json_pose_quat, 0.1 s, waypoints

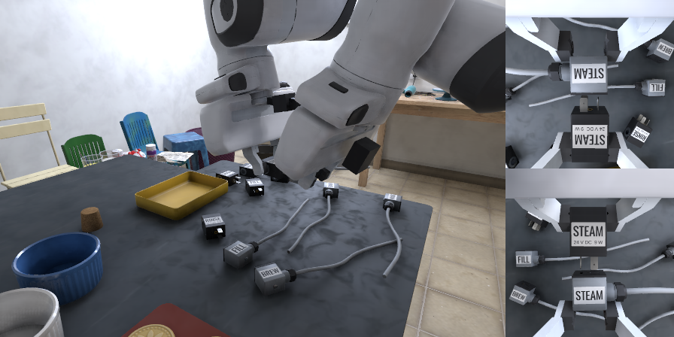R 494 120 106, 38 0 -93, 0 -100 0, 27. L 581 121 104, -33 0 -95, 0 100 0, 30. Camera 276 493 269, 63 -70 -34, -74 -67 1
{"right": {"position": [0.494, 0.120, 0.106], "rotation": [0.001, 0.981, -0.001, 0.192], "gripper": 0.027}, "left": {"position": [0.581, 0.121, 0.104], "rotation": [0.165, 0.000, -0.986, 0.000], "gripper": 0.030}}

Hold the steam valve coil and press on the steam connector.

{"right": {"position": [0.495, 0.121, 0.106], "rotation": [-0.001, 0.982, 0.004, 0.187], "gripper": 0.016}, "left": {"position": [0.579, 0.121, 0.104], "rotation": [0.167, -0.001, -0.986, 0.000], "gripper": 0.019}}
